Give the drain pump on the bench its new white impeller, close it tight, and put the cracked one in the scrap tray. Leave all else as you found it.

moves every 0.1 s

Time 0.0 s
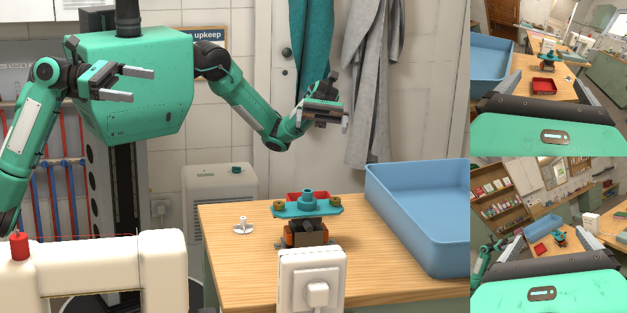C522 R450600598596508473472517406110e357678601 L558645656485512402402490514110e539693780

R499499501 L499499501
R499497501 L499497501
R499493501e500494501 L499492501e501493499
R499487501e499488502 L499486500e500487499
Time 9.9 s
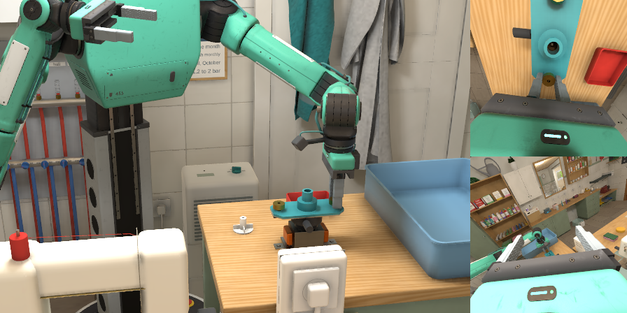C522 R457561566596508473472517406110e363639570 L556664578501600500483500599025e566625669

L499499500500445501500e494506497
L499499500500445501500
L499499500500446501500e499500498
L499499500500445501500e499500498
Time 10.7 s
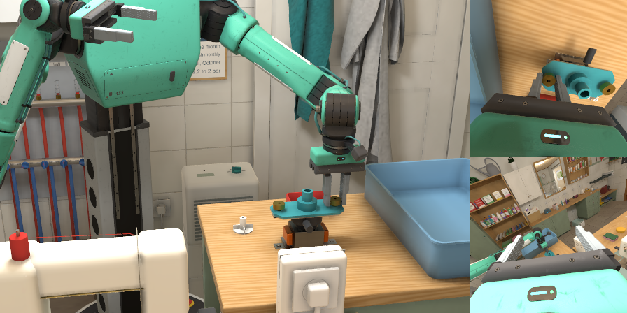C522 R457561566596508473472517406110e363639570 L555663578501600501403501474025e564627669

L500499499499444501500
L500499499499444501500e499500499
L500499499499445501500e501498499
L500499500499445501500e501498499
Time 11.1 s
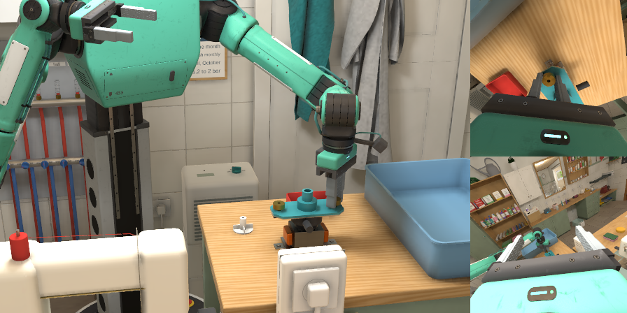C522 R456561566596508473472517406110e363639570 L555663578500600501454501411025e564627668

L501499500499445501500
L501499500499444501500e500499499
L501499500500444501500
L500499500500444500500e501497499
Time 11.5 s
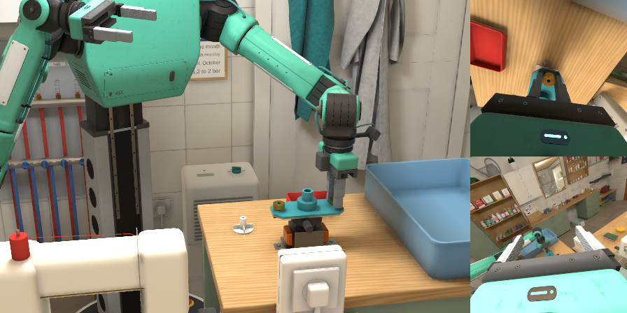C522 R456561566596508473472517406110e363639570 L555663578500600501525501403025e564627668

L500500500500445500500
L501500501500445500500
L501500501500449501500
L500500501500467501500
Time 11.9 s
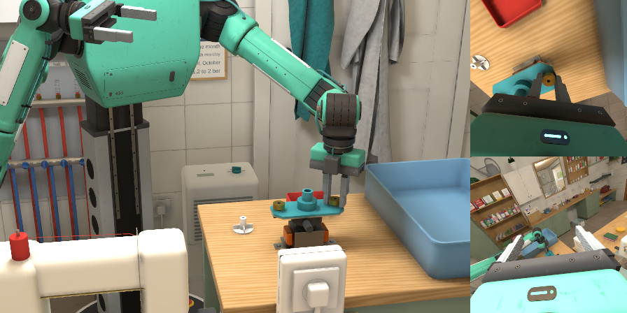C522 R456561566596508473472517406110e363639570 L555663578500600500592500461025e562630668

hold
hold
hold
L500500501500523500510
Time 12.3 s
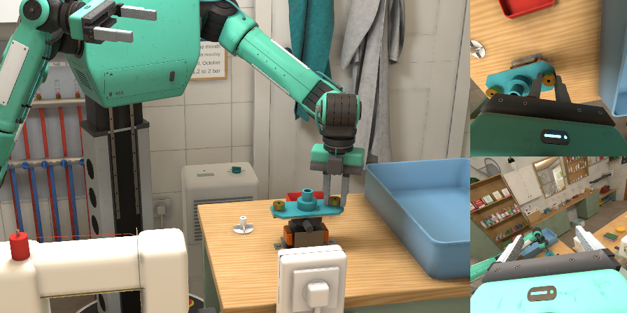C522 R456561566596508473472517406110e363639570 L555663578500600500596500471025e561631668

L500500501500546500500
L500500501500555500500
L500498501499556500500
L499498501499555500500
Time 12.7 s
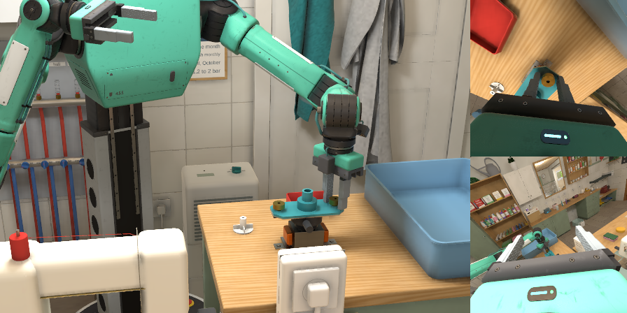C522 R457561566596508473472517406110e363639570 L556664578500600500549500413035e565625669

L499498502500555500500
L499498501500555500500
L500499501499555500500
L500499501499555499500
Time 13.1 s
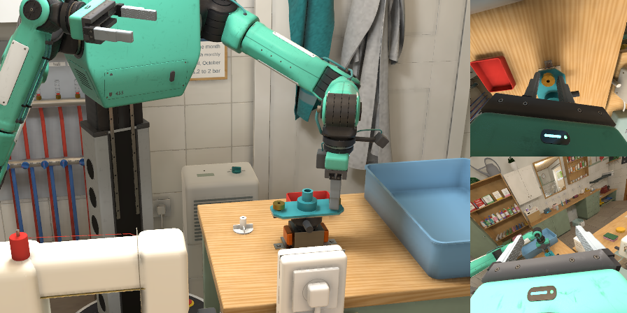C522 R457561566596508473472517406110e363639570 L555663578500600501479501402035e569620669

L500499501499555499500
L499499501500555500500
L499499501500554500500
L500499501499555500500
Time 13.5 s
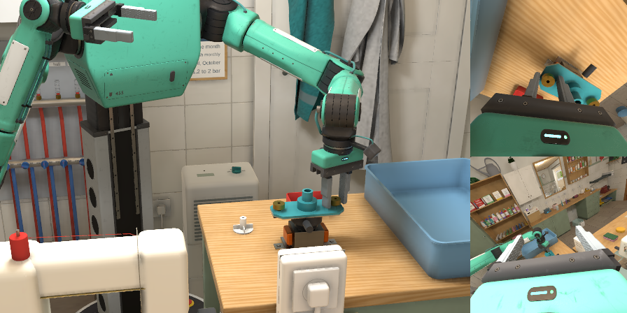C522 R457561566596508473472517406110e363639570 L555664578500600501414500450035e571615669

L500499501499556500500
L499499501500556499500
L499498501499555499500
L499499501499555500500
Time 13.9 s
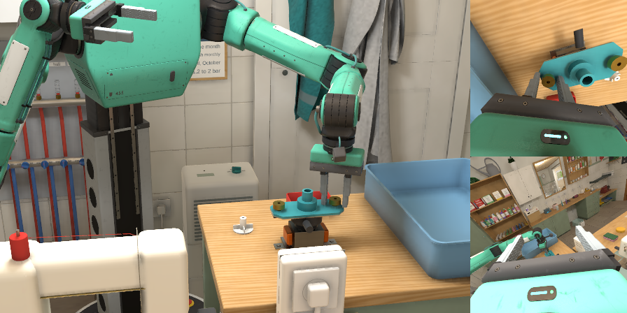C522 R457561566596508473472517406110e363639570 L555664578501600500409501541035e572611670

L500499501500555500500
L500499501500555500500
L500499501500555500500
L500499501499555499500
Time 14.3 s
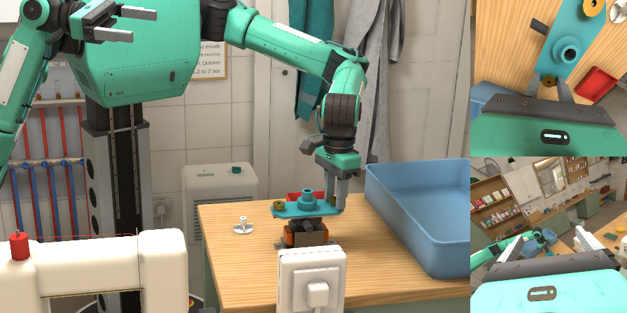C522 R457561566596508473472517406110e363639570 L556664578500600500468500595035e573607669

L499499501499555500500
L499499501500555500500
L500498501500552499500
L499499501500533499500
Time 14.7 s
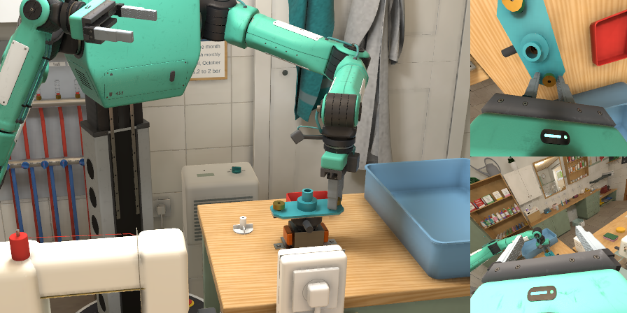C522 R457561566596508473472517406110e363639570 L556664578500600500547500588035e574604669

L499499501500512500500
hold
hold
L500499501500476500464
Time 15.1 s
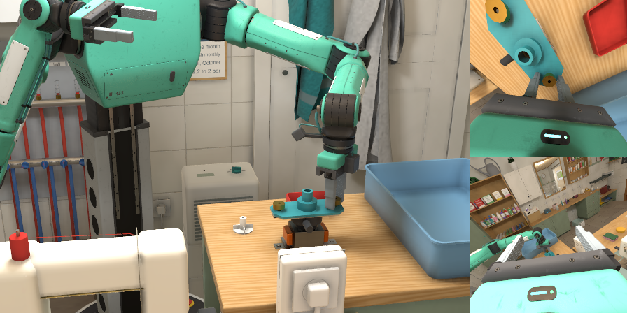C522 R457561566596508473472517406110e363639570 L555664578500600500556500583035e574604669

L500499501500453500500
L499499500500446501500
L499499500500446501500e496511499
L499499500500444500500
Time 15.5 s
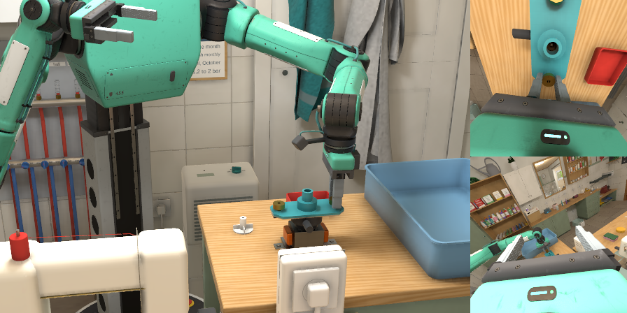C522 R457561566596508473472517406110e363639570 L556663578500600500484500599025e574607669

L499499500500444500500
L499499500500445500500
L499499500500445500500
L499499500500444501500
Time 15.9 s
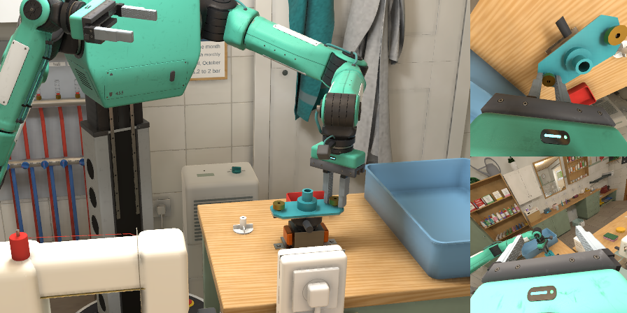C522 R457561566596508473472517406110e363639570 L556663578501600500416500555025e573610670

L499499500500444501500
L499499500500445501500
L499499500500444501500
L499499500500445501500
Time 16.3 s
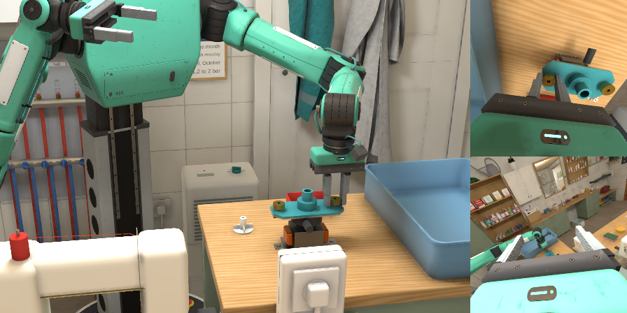C522 R457561566596508473472517406110e363639570 L556663578501600500403501474025e571614670

L499499500500445501500e493513497
L499499500500445501500
L500499500500444501500
L500499500499444501500
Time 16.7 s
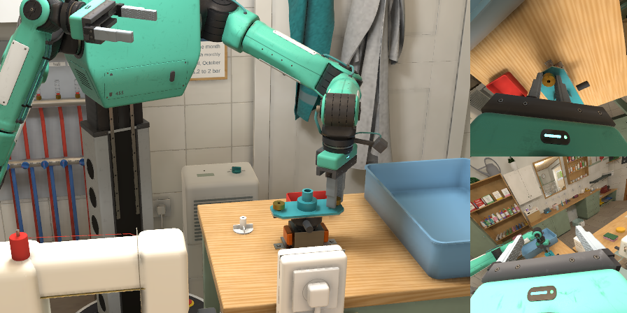C522 R457561566596508473472517406110e363639570 L555663578501600501454501411025e569618669

L500499500499444501500
L500499500499445501500
L500499500499445501500
L500499500500445501500
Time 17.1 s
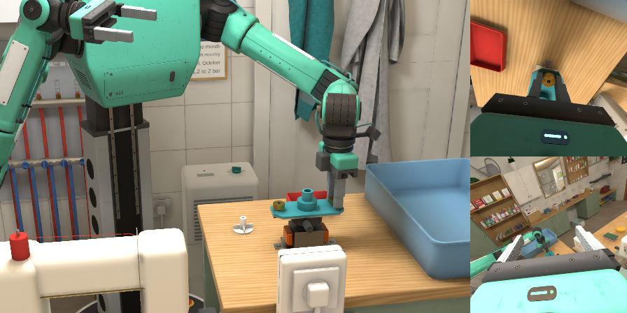C522 R457561566596508473472517406110e363639570 L555663578500600501525501403025e567623669

L500499500500445501500
L500499500500445500500e489514496
L500499500500448501500
L500499501500468501500
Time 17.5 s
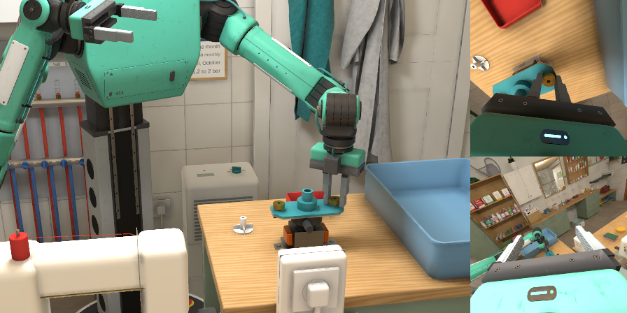C522 R457561566596508473472517406110e363639570 L555663578500600500592500461025e563629668

hold
hold
hold
L500499501500523500510
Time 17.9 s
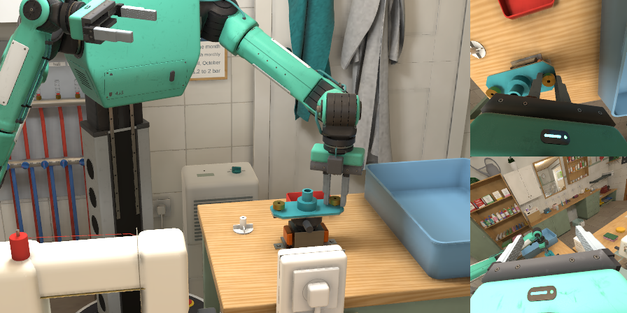C522 R457561566596508473472517406110e363639570 L555663578500600500596500470025e562629668

L500499501500546500500
L500499501500555500500
L499499501499555500500
L499498501499554500500
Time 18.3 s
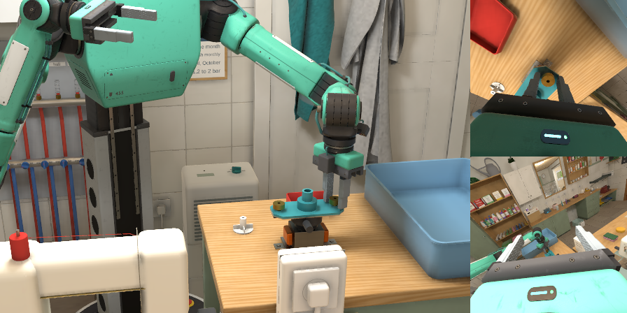C522 R457561566596508473472517406110e363639570 L556663578500600500549500413035e566624669

L499498501500555500500
L500499501500556500500
L500499501499555499500
L499499501499555499500
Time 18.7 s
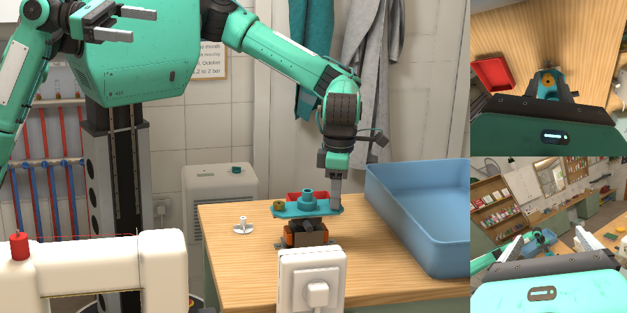C522 R457561566596508473472517406110e363639570 L556663578500600500469500405035e569619669

L499499501500555500500
L500499501500555500500
L500499501499556500500
L500499501499556500500
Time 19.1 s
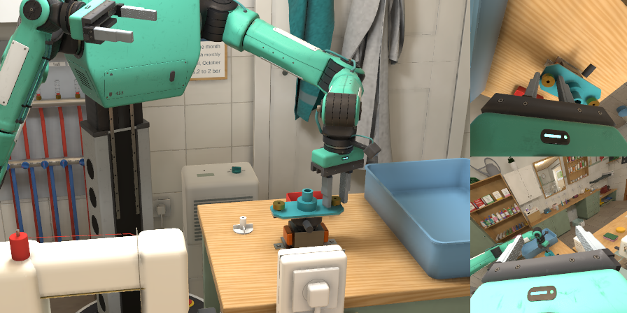C522 R457561566596508473472517406110e363639570 L556663578500600500413500450035e571614669

L499499502500554499500
L499498501499555499500
L499499501499556500500
L500499501500556500500
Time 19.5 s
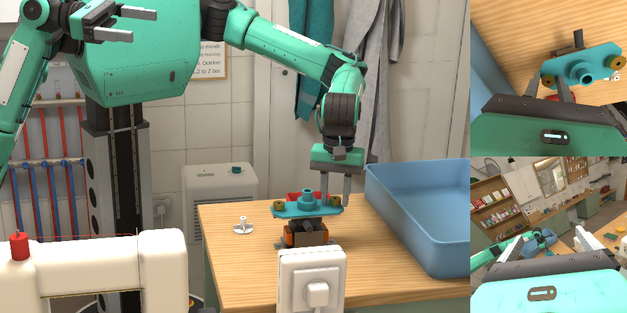C522 R457561566596508473472517406110e363639570 L555663578500600500405500531035e573610670

L500499501500555499500
L499499501500554500500
L499498501500555500500
L500499501499556500500
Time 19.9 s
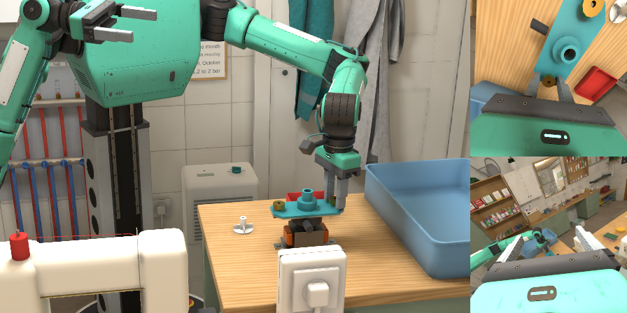C522 R457561566596508473472517406110e363639570 L555663578500600500469500595035e574607669

L500499501499555500500
L500499501500554499500
L499499501500551499500
L499499501500532500500
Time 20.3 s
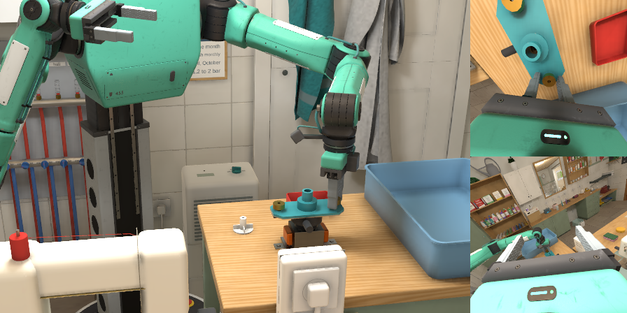C522 R457561566596508473472517406110e363639570 L556663578500600500547500588035e574604669

hold
L500499501500501500500
hold
L499499501500496500464
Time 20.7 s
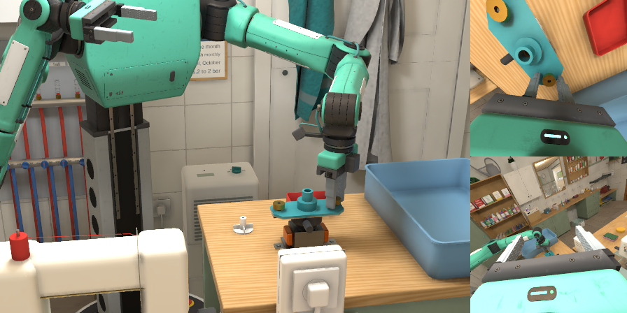C522 R457561566596508473472517406110e363639570 L556663578500600500556500583035e574604669

L499499501500477500500
L499499501500457500500e497509499
L499499500500447500500
L499499500500445501500
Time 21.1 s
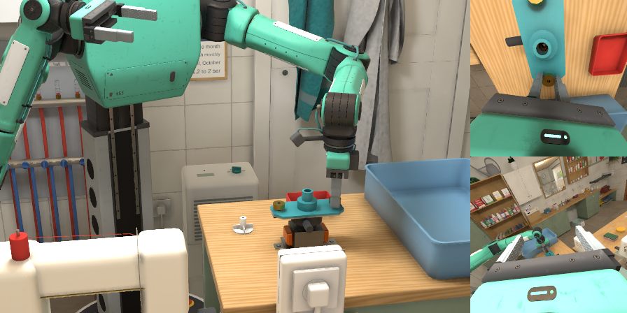C522 R457561566596508473472517406110e363639570 L556663578500600500515500599025e574606669

L499499500499444501500
L499499500500444500500
L499499500500444500500
L499499500500445500500
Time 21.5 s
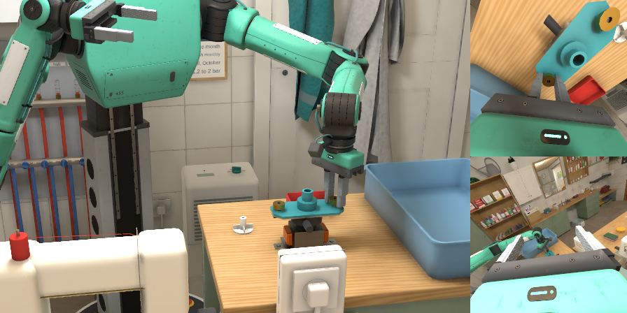C522 R457561566596508473472517406110e363639570 L556663578500600501429500571025e573609669

L499499500500444501500
L499499500499444501500
L499499500500445500500
L499499500500445500500e494511497
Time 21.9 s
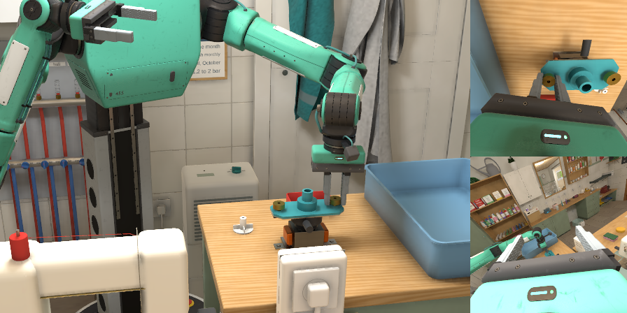C522 R457561566596508473472517406110e363639570 L556663578500600500400500495024e572612669

L499499501500445501500
L499499501500445501500
L499499501500445501500
L499499501500445501500
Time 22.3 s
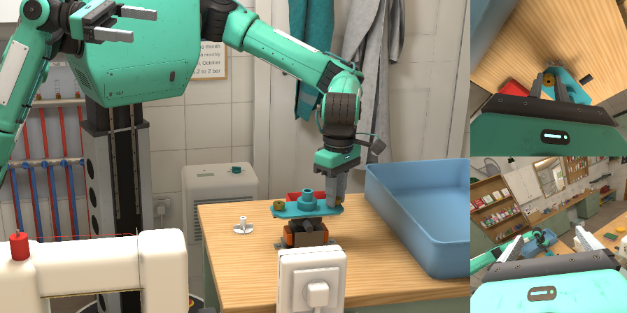C522 R457561566596508473472517406110e363639570 L556663578501600500437501422024e570617670

L499499500500445501500
L499499500500445501500
L499499500500445501500e491514497
L499499500500444501500
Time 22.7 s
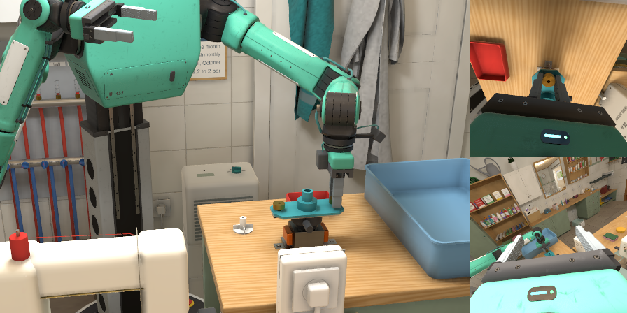C522 R457561566596508473472517406110e363639570 L556663578501600500515500401024e568621669

L499499500500444501500
L499499500500445501500
L499499500500445501500
L499499500500449501500
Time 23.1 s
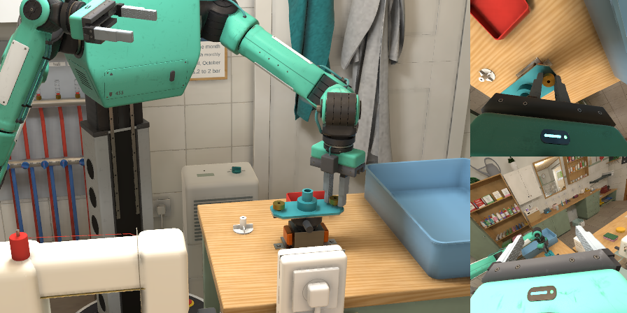C522 R457561566596508473472517406110e363639570 L556663578501600501584500445024e564627669

L499499500499468501500
hold
hold
hold
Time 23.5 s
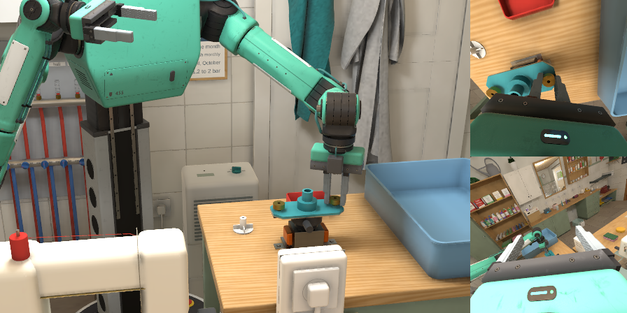C522 R457561566596508473472517406110e363639570 L556663578501600500596500471024e563629668

L500499500500523501511
L499499500500546501500
L499499500499556500500
L500498501499556500500
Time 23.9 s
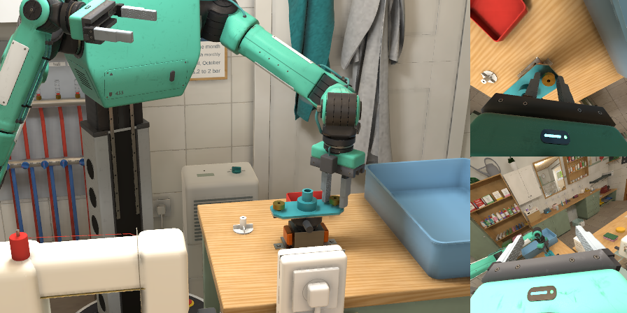C522 R457561566596508473472517406110e363639570 L555663578500600500566500425035e565625669

L500498502499555500500
L500499501499555500500
L500500501500555499500
L500499501500555499500
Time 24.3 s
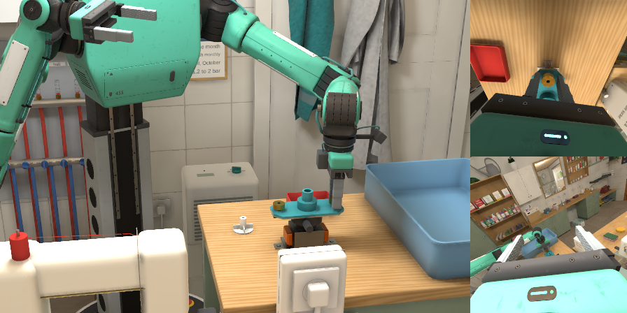C522 R457561566596508473472517406110e363639570 L556663578500600500490500401035e569619669

L499499501500556500500
L499498501499555500500
L500499501499556500500
L500499501500556500500
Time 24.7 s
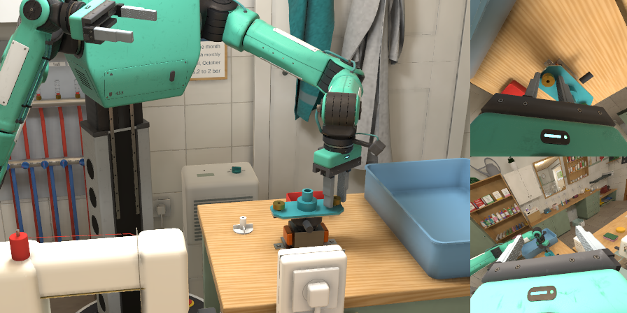C522 R457561566596508473472517406110e363639570 L556663578500600500419500441035e571615669

L499499501500555499500e501495498
L499498501499554499500
L500499501499555500500
L500499501500555500500
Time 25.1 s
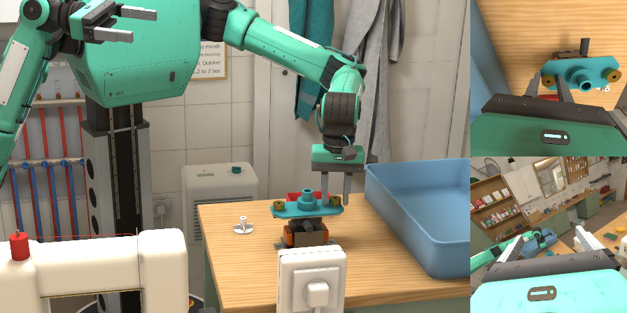C522 R457561566596508473472517406110e363639570 L556663578500600500402500520035e572612670

L499499501500555500500
L499499501499555500500
L499499501499555500500
L500498501500555499500
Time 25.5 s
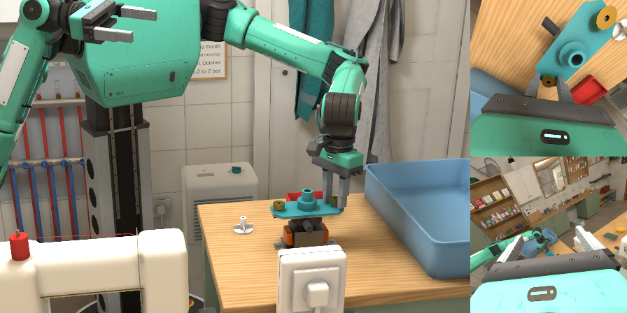C522 R457561566596508473472517406110e363639570 L555663578500600500449500586035e573608670

L500499501500556499500
L500499501500551500500
L500499501500532500500
L500499501500512500500
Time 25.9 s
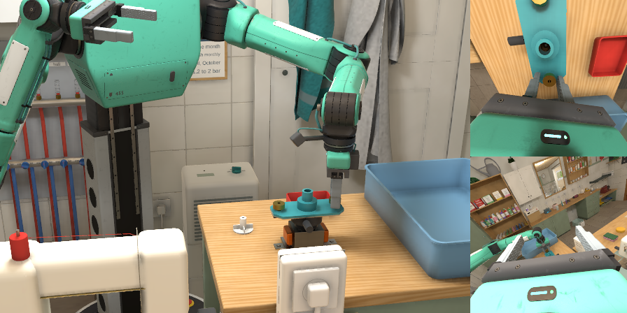C522 R457561566596508473472517406110e363639570 L556663578500600500516500599035e574605669

hold
hold
L499499501500476500465
L499499502500453500500
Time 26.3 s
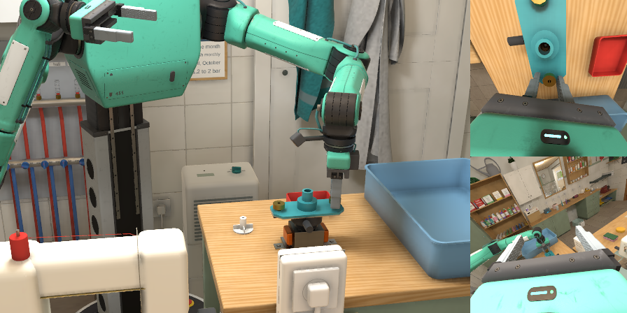C522 R457561566596508473472517406110e363639570 L556663578500600500514500599035e574606669

L499498502500445500500
L499498500500445501500
L499498500499445501500
L499498500500445500500
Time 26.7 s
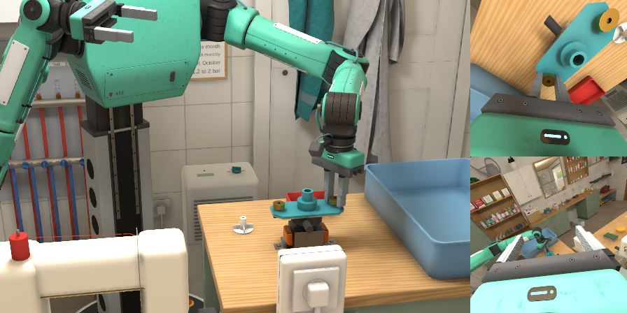C522 R457561566596508473472517406110e363639570 L556663578500600500429500570025e573608670

L499498500500445500500
L499497500500445500500e495511498
L499497500500445501500
L499497500500444501500
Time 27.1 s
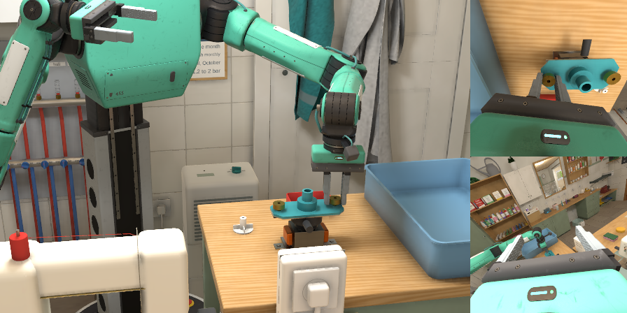C522 R457561566596508473472517406110e363639570 L556663578500600500400500495025e572613670

L499497500500445501500
L499497500500445501500
L499497500500445501500
L499496500500445501500
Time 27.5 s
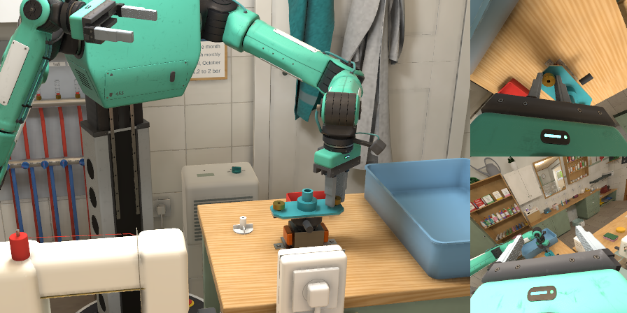C522 R457561566596508473472517406110e363639570 L556663578500600501437501423025e570616669

L499496500500445501500
L499496500499445500500
L499496500500445500500e492512497
L499496500500444501500e491513496
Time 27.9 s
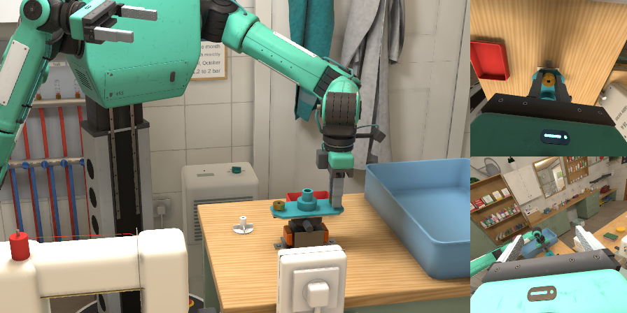C522 R457561566596508473472517406110e363639570 L556663578500600501504501400025e568621669

L499496500499444501500e491513497
L500498501500445500500
L500499501501446500500
L500499501500448500500
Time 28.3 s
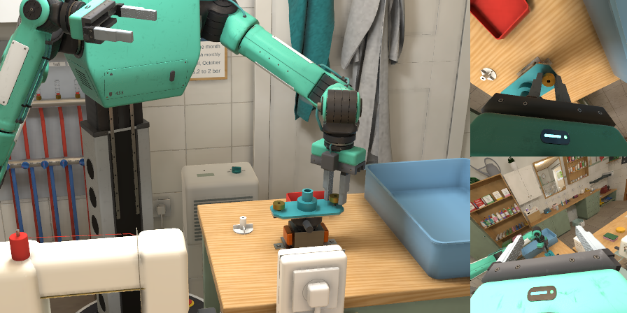C522 R457561566596508473472517406110e363639570 L556662578500600500583500444025e565626668

L499500501500467500500
hold
hold
L500499501
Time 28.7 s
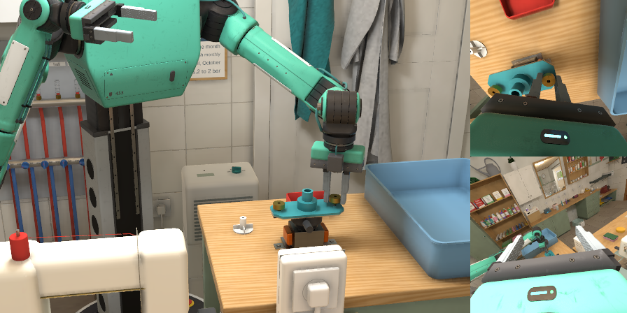C522 R457561566596508473472517406110e363639570 L555662578500600500596500471025e563628668

L500497501
L500490502500505500500
L501484503500513500500
L505486509499524500500
